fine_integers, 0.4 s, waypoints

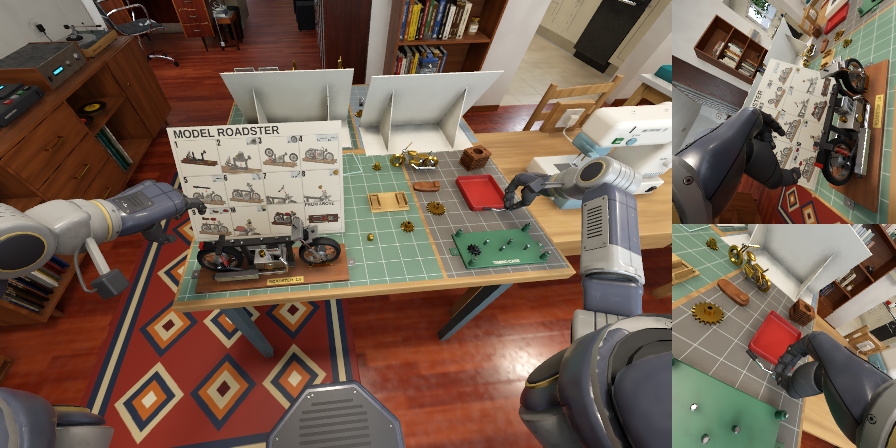R 532 -535 77, 4 0 -100, 100 -2 4, 0, tips 15 42 122, 22 52 123, 6 59 126, -10 43 56, -22 41 51. L 424 249 223, 39 4 -92, -66 71 -25, 38, tips 15 -11 124, 15 -83 125, 6 -44 74, -10 -40 66, -22 -39 59. Base. Head -5 52. Camera 86 -8 616, 62 -6 -78, -9 -100 0
53161,-53479,7706,22220,21878,424,0,1492,4186,12250,2250,5185,12291,638,5910,12573,-1006,4303,5601,-2210,4144,5124,42390,24922,22258,-10507,25367,-1569,3766,1528,-1064,12398,1504,-8283,12538,569,-4378,7388,-1011,-4023,6627,-2162,-3940,5905,0,0,0,-929,9138

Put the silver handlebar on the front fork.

49067,-39025,8172,22088,21052,1598,0,1662,5149,11892,2248,5079,12295,611,5079,12198,-1015,4317,5623,-2153,4171,5163,42371,24985,22247,-10509,25368,-1577,3795,1526,-1027,12393,1490,-8290,12538,567,-4379,7399,-1013,-4022,6634,-2137,-3944,5915,10,0,-2,-923,9139
